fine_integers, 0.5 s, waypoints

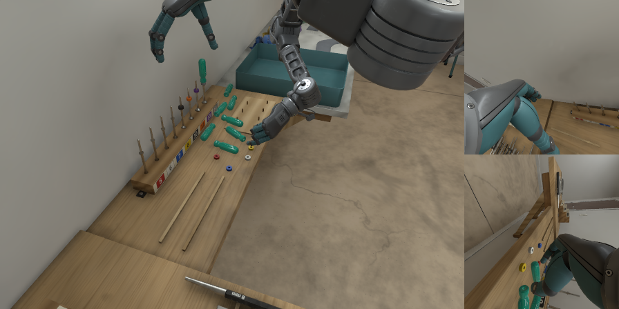R 293 -116 51, 57 -52 -64, 67 74 0, 28, tips 15 17 124, 15 76 125, 6 44 74, -10 40 66. L 514 -7 422, 0 0 -100, -100 0 0, 96, tips 15 12 123, 21 -106 124, 4 -106 125, -13 -107 122. Base. Camera 669 602 667, -30 -70 -65, -92 39 0
29312,-11609,5061,8268,21393,-3907,2820,1463,1673,12443,1497,7627,12528,644,4359,7430,-963,4002,6626,51441,-693,42178,22211,-22212,-3,9600,1511,1200,12309,2106,-10572,12421,400,-10627,12528,-1251,-10685,12156,0,0,0

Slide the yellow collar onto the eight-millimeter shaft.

29267,-11618,4060,8276,21434,-3898,2090,1463,2173,12443,1497,7127,12528,645,4362,7442,-965,4001,6552,51447,-682,42176,22213,-22212,3,9600,1511,1200,12309,2106,-10572,12421,400,-10627,12528,-1251,-10685,12156,15,14,2
